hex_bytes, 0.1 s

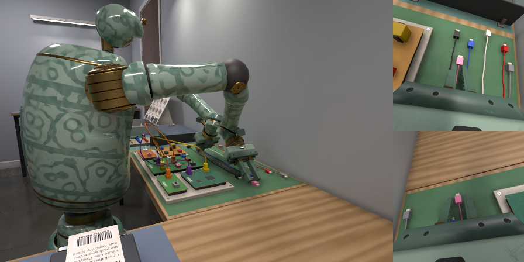R 189 299 710, 32 63 -70, -91 0 -42, 25. L 21 304 1073, -29 74 61, 90 -1 43, 11. Base. Camera 1121, 0 20 98, 100 -1 0

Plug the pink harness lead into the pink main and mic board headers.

7ED7FF822803809802C62800800800800800800E6B800800800
